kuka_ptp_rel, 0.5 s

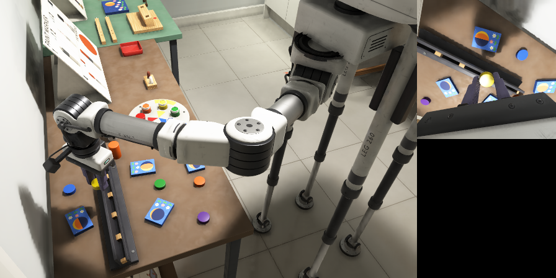R joints -29 99 93 84 81 87 96, 810 -128 850, 1 0 -100, 49 -87 1, 31. Torso joints 543. Base. Camera 870 481 1534, -39 -60 -70, -84 54 1

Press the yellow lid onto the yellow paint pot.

PTP_REL {A1 3.78, A2 1.42, A3 -0.77, A4 13.87, A5 -0.60, A6 -1.63, A7 -17.54}
GRIP(20.5)
